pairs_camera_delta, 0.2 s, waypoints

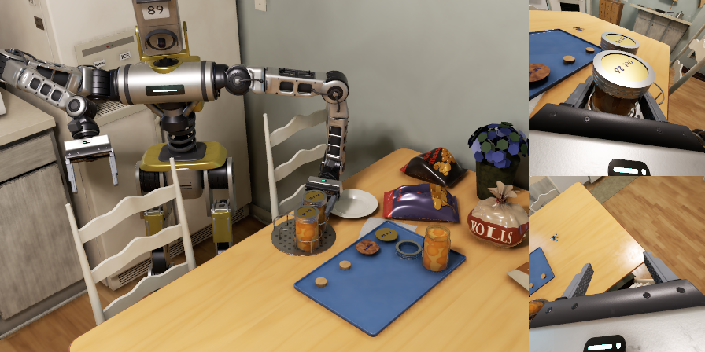R -423 22 1539, 24 94 -24, -96 19 -22, 89. L 158 106 1946, -38 69 -62, -91 -16 38, 75. Base. Camera 1148, -6 -87 -50

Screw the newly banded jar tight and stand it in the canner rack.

R: position x=+0 y=+0 z=+0 | L: position x=-1 y=-1 z=-1 grip=+12
